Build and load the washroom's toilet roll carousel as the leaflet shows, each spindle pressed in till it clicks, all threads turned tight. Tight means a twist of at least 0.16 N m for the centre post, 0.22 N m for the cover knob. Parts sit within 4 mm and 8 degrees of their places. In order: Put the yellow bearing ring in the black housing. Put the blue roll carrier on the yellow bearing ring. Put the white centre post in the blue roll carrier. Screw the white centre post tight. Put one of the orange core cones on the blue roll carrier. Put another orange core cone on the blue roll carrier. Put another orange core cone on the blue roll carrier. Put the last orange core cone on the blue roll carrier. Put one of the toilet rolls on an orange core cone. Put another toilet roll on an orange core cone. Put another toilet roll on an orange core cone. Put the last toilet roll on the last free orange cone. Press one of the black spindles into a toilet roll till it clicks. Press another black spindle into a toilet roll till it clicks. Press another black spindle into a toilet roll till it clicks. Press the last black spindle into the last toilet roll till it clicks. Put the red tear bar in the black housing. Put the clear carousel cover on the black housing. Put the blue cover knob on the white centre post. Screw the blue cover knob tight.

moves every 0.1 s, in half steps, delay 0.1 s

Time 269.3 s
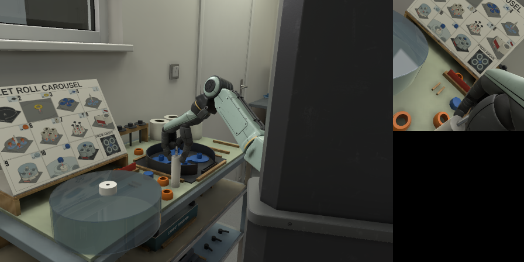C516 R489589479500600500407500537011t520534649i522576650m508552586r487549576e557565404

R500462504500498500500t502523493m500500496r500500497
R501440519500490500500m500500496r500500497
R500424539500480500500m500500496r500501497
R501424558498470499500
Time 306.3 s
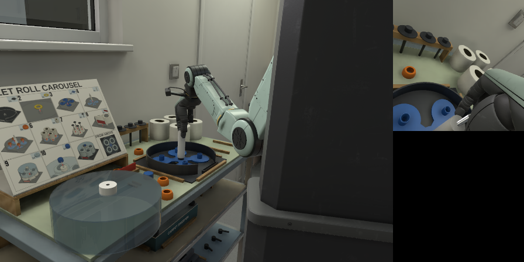C516 R491583533500600500463500593018t520531649i520582650m508553589r487548579e543555435

R500500500499432502500
R500500500499432502500
R500500500500430500500
R501500498500428500500
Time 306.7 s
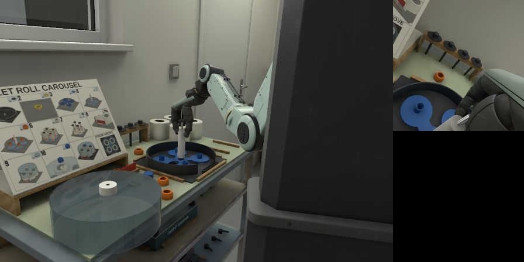C516 R491583533500600500421500561018t520531649i520582650m507552588r487548579e546552443

R500498500500426500500
R500500500500422500500m501500500
R498500499500422500500
R500498500500428500500
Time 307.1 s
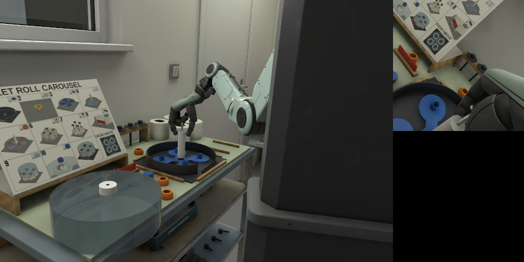C516 R491583533500600501400500507017t520531649i520582650m508552588r487548579e545542457

R500498500498432499500
R499498497498434499500
R499498497500444500500m500501501
R501500498500452500500
